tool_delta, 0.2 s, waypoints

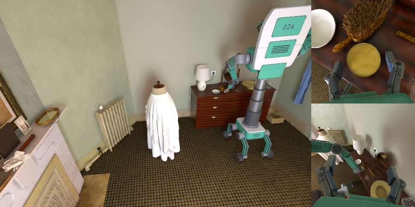R 1265 533 2208, -81 45 37, 52 25 82, 116. L 967 1218 2281, -33 88 35, 72 0 69, 102. Base. Camera 1236, -4 51 86, 100 8 0

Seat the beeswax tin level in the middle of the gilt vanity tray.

R500500500500500500500 L500500500500500500460 B500500500
